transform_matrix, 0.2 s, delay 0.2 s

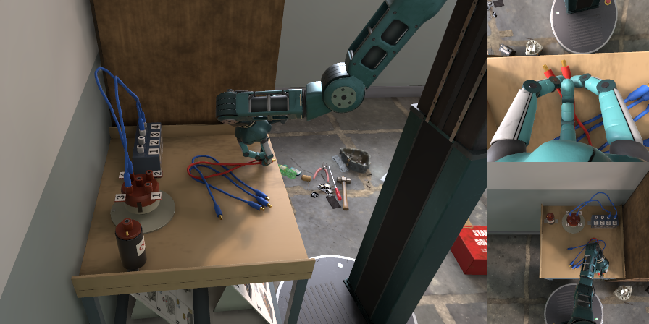R 319 -192 20, -30 6 -95, 64 76 -15, 9, tips 0 -11 152, 11 7 150, 12 -7 130. Base. Camera 659 632 705, -26 -74 -62, -96 29 5
matrix: -0.712 0.635 -0.299 0.319 0.651 0.757 0.057 -0.192 0.263 -0.154 -0.953 0.020; gripper: 0.009; thumb: 0.000 -0.011 0.152; index: 0.011 0.007 0.150; middle: 0.012 -0.007 0.130
base: 0.000 0.000 0.000

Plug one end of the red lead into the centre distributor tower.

matrix: -0.741 0.666 -0.079 0.337 0.668 0.744 0.013 -0.195 0.067 -0.043 -0.997 0.066; gripper: 0.008; thumb: 0.000 0.011 0.139; index: -0.010 -0.006 0.134; middle: 0.011 -0.007 0.130
base: 0.000 0.000 0.001
